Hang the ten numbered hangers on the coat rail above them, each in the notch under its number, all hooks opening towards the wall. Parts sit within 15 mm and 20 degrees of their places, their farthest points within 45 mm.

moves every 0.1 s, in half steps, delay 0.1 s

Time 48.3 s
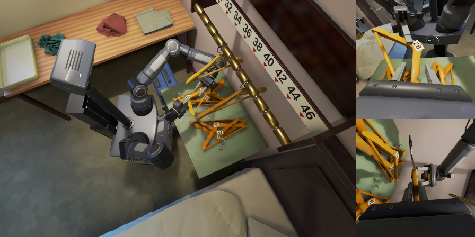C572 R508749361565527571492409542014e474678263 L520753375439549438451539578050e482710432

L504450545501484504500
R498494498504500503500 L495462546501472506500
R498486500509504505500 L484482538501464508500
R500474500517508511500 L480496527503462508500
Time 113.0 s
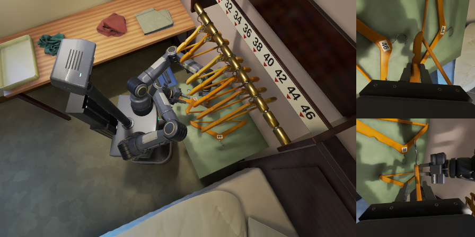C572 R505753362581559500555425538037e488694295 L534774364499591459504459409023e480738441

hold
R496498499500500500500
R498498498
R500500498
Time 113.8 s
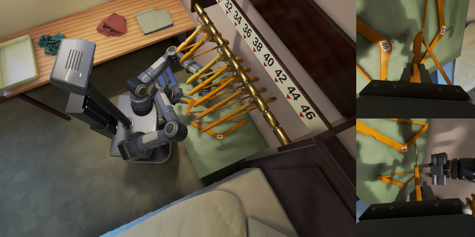C572 R508755362581559499555425537037e488695294 L534774364499591459504459409023e480738442

R535526497
R527520498
R514512498
hold
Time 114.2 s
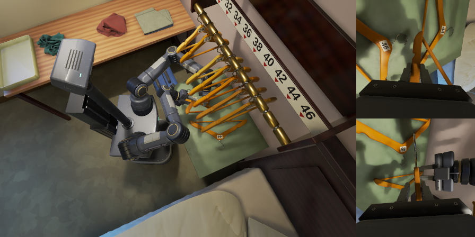C572 R516761362580560499556426536023e491698293 L534774364499591459504459409023e480738442

R498500498
hold
hold
L496496499500500500527
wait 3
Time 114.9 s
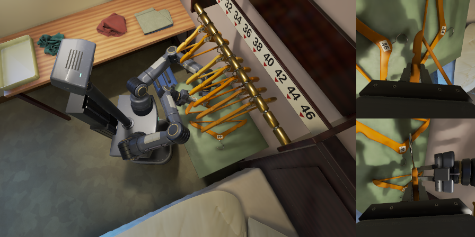C572 R516761362580560499556425536014e491699293 L534774364500591459504459409023e480738442

hold
hold
hold
hold
L504486503
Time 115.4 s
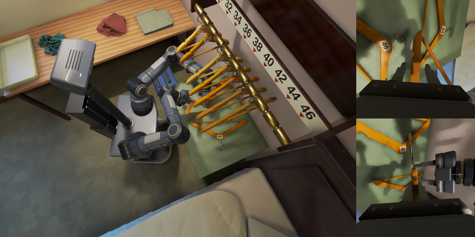C572 R516761362580560499556426536014e491699293 L534774364499591459504459409050e480737442

L510466512
L519450525503500494500
L525448538506500485500
R494492497504502501500e503506494 L526462544510498475500
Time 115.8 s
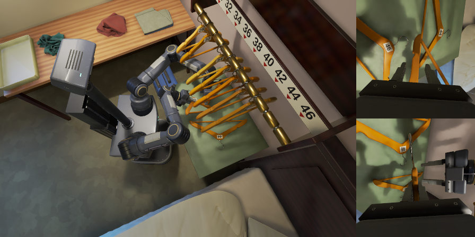C572 R516761362580560499556426536014e491699293 L537767367502591460503459409050e480734442

R490484497510504501500 L520486541513498468500
R486476496518508505500 L515506537513498464500
R482466495525514506500 L511512534514498462500
R479460495529516506500 L507514535511500463500e454516536
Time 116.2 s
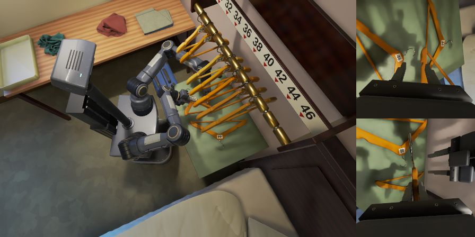C572 R514758362578562501560424527014e491699291 L541765376523592467496468406050e474730446

R477456495531516507500 L501514535507502467500
R479454495533518509500 L494514529502504474500
R478454497533518509500 L488514525501504480500
R478454497533516507500e498494475 L485514520498506486500
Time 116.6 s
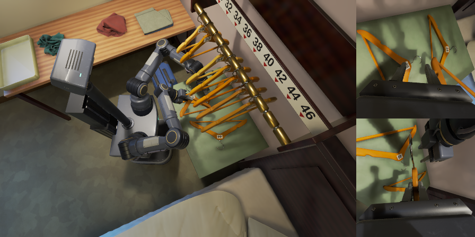C572 R510749361575566507566425502014e490695285 L541768383542586471488473404050e464734454

R478454497533516507500 L481514519496506489500
R480452499533518509500 L477514517495506491500
R481448503533518509500 L474516514497506490500
R483446506533516507500 L470518512499506490500
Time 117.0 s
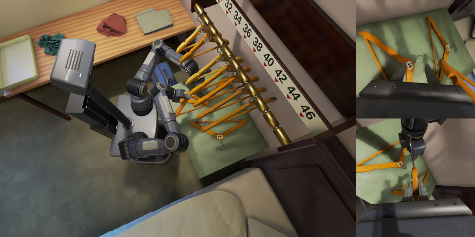C572 R506740362572568514569432476013e489694280 L538772387547581467482472406050e455739458

R483442508533516507500 L469518508500502488500
R486438512531518507500e493490495 L469516504502500486500
R488430516533518507500e494492501 L465516503504498486500
R489426521534518505500 L462516500506496485500e460522508
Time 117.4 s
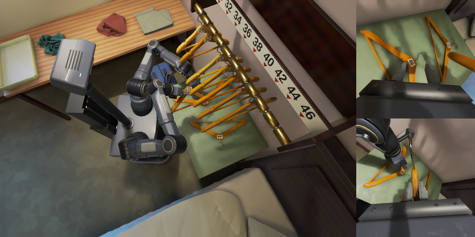C572 R503728364570568521568444453013e487691278 L531776389554577466478475406050e445743462

R491420521534518503500 L460516494509494483500
R493414523532518503500 L459516492511492481500
R494408525534518501500 L459514492513492482500
R496408526534518501500 L459514490511492483500
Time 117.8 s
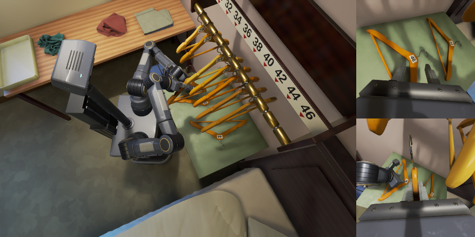C572 R502711369571565527562459433013e484688279 L524779388565572474479483404050e438747464

R502406527535518499500e486478524 L461514488511490483500e488534498
R510402528535518497500 L461512488511490483500e493542493
R520402529533516495500 L463512489512490484500
R532398531534516491500 L465512491512492486500
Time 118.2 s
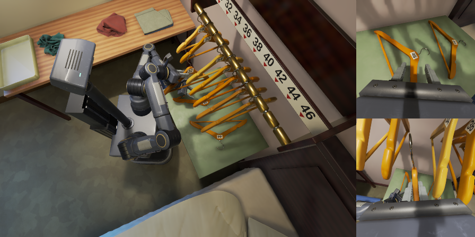C572 R504692375576557533552478418013e481683284 L516782386574565484484493401050e434753463

R542396530532514488500 L469508489510492485500
R548400529532512487500 L477504493506494489500
R551410526528508486500
R545426521522506487500e496502528
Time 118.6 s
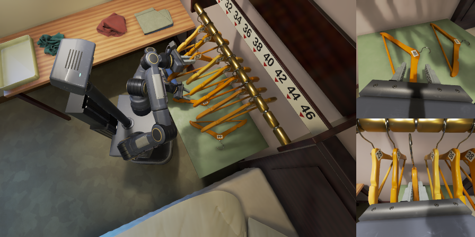C572 R513672381583543536543494410013e477679290 L510784385580559491489500401050e435761462

R536446515516504490500
R521466509509504493500 L498498500
hold
hold
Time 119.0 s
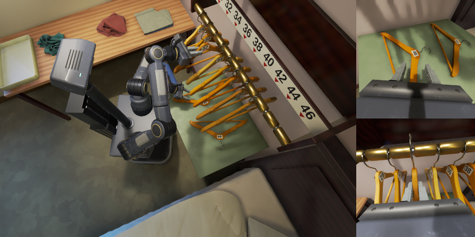C572 R520662385586535537540500408013e476680294 L510784385580559491489500401050e434761462

hold
hold
R517496507 L505518497502500500500
R534498515502498498500 L511540496
R542504518 L519560497502498498500
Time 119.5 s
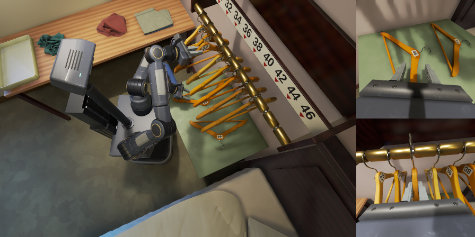C572 R521662385586535537540500408013e476680295 L511785385580559491489500401050e434762461

R534512513 L521566497e488560482
R527516510 L519562497502500498500e486552482
R521520509 L517550496
R514518504 L512540498
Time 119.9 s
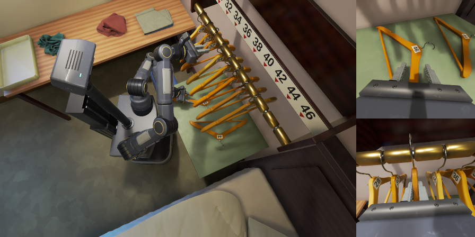C572 R529665389586534538541500409013e478683298 L515798384581558492490501401050e433773458

R508520501 L512534498500500500460
R502520500 L510530497500500500460
R500520500 L510526497500500500460
R498512498 L504516499500500500460
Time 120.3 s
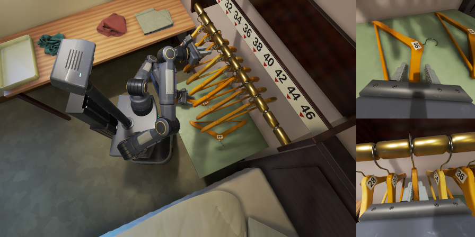C572 R531669390586534538541500409013e479684298 L518806384581558492489502401044e432777456

L500504498500500500469
L498504498
hold
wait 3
R496498497500500500530 L497480495500502502500
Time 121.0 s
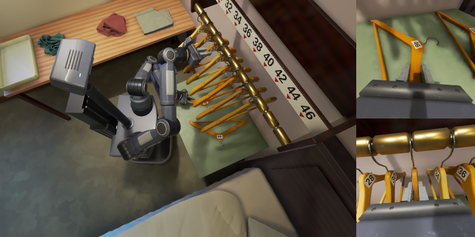C572 R532671390586534538540500409014e480685297 L519807384581558493490502401029e432778456

L495456493498506502500
L493424491496512497500
L492412489497516495500e504426527
L490416482494524497500e492418527
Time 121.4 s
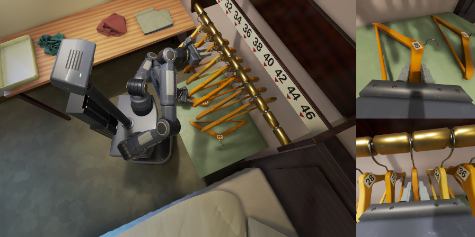C572 R531671390586534538540500409025e480685297 L518798383580558487484500401029e434771458

R495498495 L491434477492530497500e478418525
R477496489 L493458477490534497500
R455494479498500500500 L496474475489536494500
R430496466494496497500 L496482475489536494500
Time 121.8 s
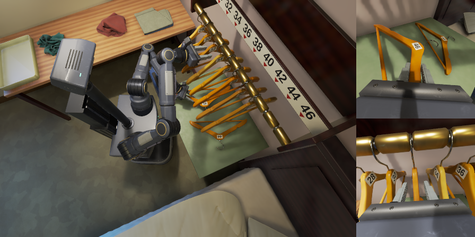C572 R529670389586534538540500409044e480684296 L517786379575556466463494407029e431754464

R415504457491490495500e493484449 L494484475488536496500
R414516453483484489500e497488437 L494484473488536496500
R420526454478478485500e497492435 L494484473488538496500
R427532457474476484500 L494484475488536496500
